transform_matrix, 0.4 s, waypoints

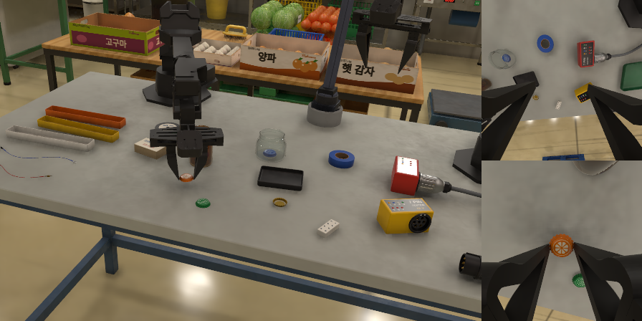R 526 -146 30, -1 -1 -100, -58 82 0, 31. L 288 182 274, 3 0 -100, 2 100 0, 66. Camera 1320 342 565, -80 -37 -47, -44 90 5
right matrix: -0.818 -0.576 -0.008 0.526 -0.575 0.818 -0.007 -0.146 0.011 -0.001 -1.000 0.030; gripper: 0.031
left matrix: -0.999 0.018 0.030 0.288 0.018 1.000 0.004 0.182 -0.030 0.005 -1.000 0.274; gripper: 0.066

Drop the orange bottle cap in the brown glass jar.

right matrix: -0.800 -0.600 -0.008 0.512 -0.600 0.800 -0.007 -0.152 0.010 -0.001 -1.000 0.097; gripper: 0.030
